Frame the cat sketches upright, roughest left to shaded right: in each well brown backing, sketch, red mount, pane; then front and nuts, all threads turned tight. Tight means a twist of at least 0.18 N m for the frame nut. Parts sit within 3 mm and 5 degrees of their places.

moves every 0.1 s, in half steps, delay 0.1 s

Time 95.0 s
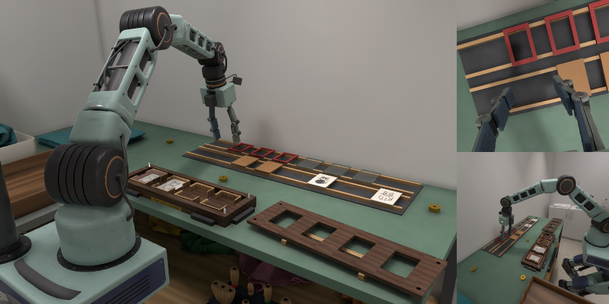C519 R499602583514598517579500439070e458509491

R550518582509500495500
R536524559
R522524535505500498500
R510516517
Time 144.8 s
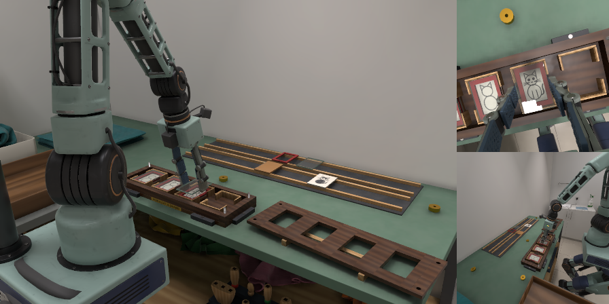C519 R476608506513598516579500439055e444476438

hold
R500506500
R500510500498502499500
R500512500
R500510500
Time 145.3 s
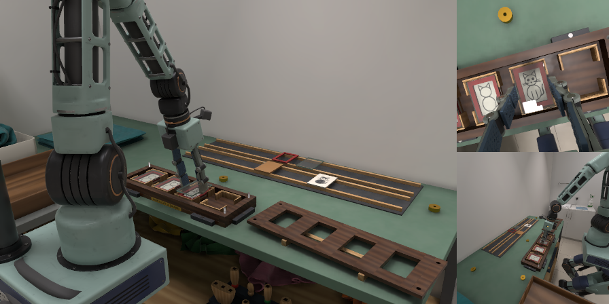C519 R476609506513598515578499438055e444476440

R498510499
R498510499
R500506500
hold
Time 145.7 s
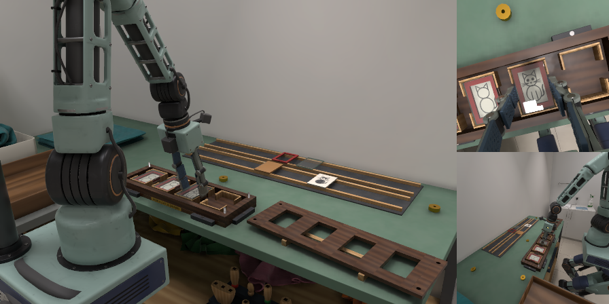C519 R475611506513598515578499438055e444476442

hold
R500500500500500500510
R500500500500500500507
hold
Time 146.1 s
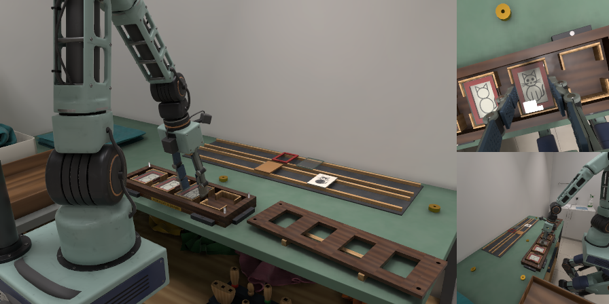C519 R475611506513598515578499438058e444476442

hold
R501488503500500500508
R503468503
R519460517497500501500
